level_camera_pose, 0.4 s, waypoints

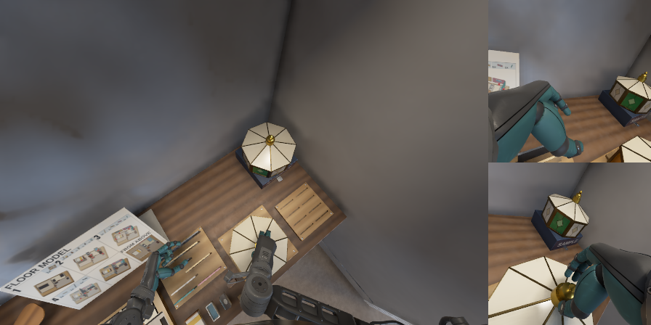R 57 785 -19, 0 100 4, 38 -4 92, 42, tips 13 18 124, 24 76 125, 6 76 124, -9 40 62. L -219 751 -42, 66 67 35, 47 0 -88, 32, tips 15 -14 124, 15 -79 126, 6 -44 74, -10 -40 66. Base. Head -7 69. Camera 1739, 0 93 36, 100 0 0
R514696245500600504538496592042t500500500i500500500m500500500r500500500 L445688239566567535547500412032t500500500i500500500m500500500r500500500 B500500500 E500500

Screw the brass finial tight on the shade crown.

R514696245496600503450496586020t502509501i500490501m500487501r500500504
